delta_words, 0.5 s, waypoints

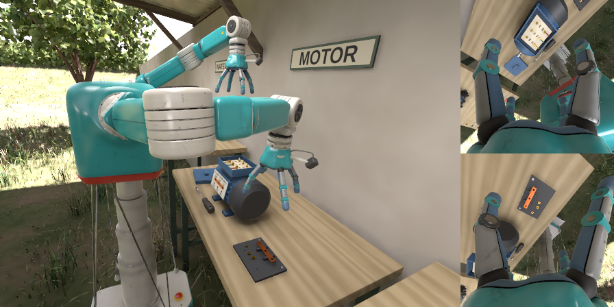R 126 273 523, -2 100 4, -99 -1 -16, 126, tips 0 -73 123, 95 0 110, 0 72 123, -95 0 110. L 21 33 876, 0 100 0, 36 0 -93, 126, tips 0 73 123, 73 0 123, 0 -73 123, -73 0 123. Base. Camera 1291, 2 32 95, 100 -5 0

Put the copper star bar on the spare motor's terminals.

R right 7 down 32 away 33 tipnear 2 ccw 15 tipright 1t500500500i502500498r498500498 L right 0
